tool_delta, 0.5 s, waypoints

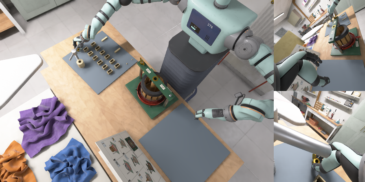R -369 929 708, -18 95 -26, -83 0 56, 14, tips 13 24 104, 20 50 105, 5 51 105. L 326 711 183, 0 100 0, 100 0 -5, 44, tips 13 -11 104, 20 -68 105, 5 -68 105. Base. Camera 952, 3 92 40, 100 -4 0

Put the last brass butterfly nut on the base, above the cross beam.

R509499470500500500486t500513496i499494498m500493497 L500500500t500501500i500500500m500500500 B500500500
